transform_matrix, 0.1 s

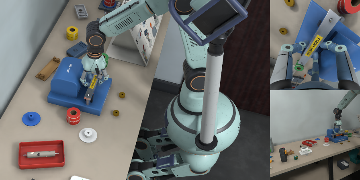R 380 72 94, 0 0 -100, 100 -6 0, 34, tips 0 -28 147, 19 13 145, -19 13 145. Camera 182 1252 1354, 1 -68 -73, -98 -16 13
matrix: 0.062 0.998 -0.004 0.380 0.998 -0.062 -0.001 0.072 -0.001 -0.004 -1.000 0.094; gripper: 0.034; thumb: 0.000 -0.028 0.147; index: 0.019 0.013 0.145; middle: -0.019 0.013 0.145

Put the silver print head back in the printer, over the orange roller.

matrix: 0.062 0.998 -0.004 0.380 0.998 -0.062 -0.001 0.073 -0.001 -0.004 -1.000 0.094; gripper: 0.041; thumb: 0.000 -0.032 0.147; index: 0.023 0.015 0.145; middle: -0.023 0.015 0.145
